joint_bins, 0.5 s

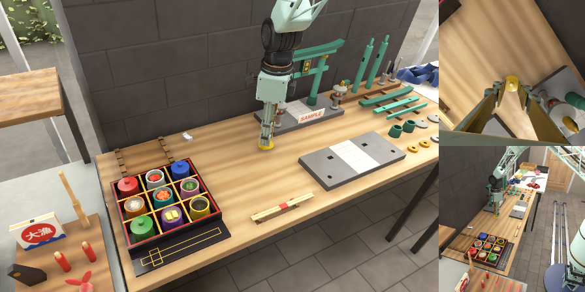R joints 101 55 90 0 35 -56, -131 -849 849, 0 1 -100, -70 -71 0, 37. Torso joints 188. Base. Camera 349 -229 1468, -33 -68 -66, -90 43 1

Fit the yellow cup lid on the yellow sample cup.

128 131 127 129 126 126 53 128 128 128 128
